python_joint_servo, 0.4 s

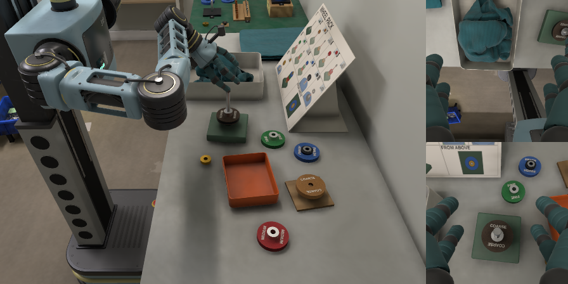R joints 88 23 -83 121 -134 101 1, 480 -15 210, 71 -1 -70, -1 -100 0, 83, tips 19 -49 131, 19 50 131, -19 49 131, -19 -49 131. L joints 147 33 -127 75 -47 103 -59, 479 233 397, 0 0 -100, 0 -100 0, 112, tips 19 66 131, 19 -66 131, -19 -66 131, -19 66 131. Torso joints 649. Base. Camera 456 -877 716, -3 75 -66, 100 1 -3
right.servo_j([1.531, 0.399, -1.445, 2.106, -2.344, 1.757, 0.020])
right.gripper.move(0.083)
right.move_thumb(0.019, -0.049, 0.131)
right.move_index(0.019, 0.050, 0.131)
right.move_middle(-0.019, 0.049, 0.131)
right.move_ring(-0.019, -0.049, 0.131)
left.servo_j([2.570, 0.575, -2.216, 1.308, -0.812, 1.794, -1.024])
left.gripper.move(0.112)
left.move_thumb(0.019, 0.066, 0.131)
left.move_index(0.019, -0.066, 0.131)
left.move_middle(-0.019, -0.066, 0.131)
left.move_ring(-0.019, 0.066, 0.131)
torso.move(0.649)
base.move(0.000, 0.000, 0.000)

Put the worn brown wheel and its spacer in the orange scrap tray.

right.servo_j([1.406, 0.409, -1.618, 2.090, -2.544, 1.648, 0.104])
right.move_middle(-0.019, 0.050, 0.131)
right.move_ring(-0.019, -0.050, 0.131)
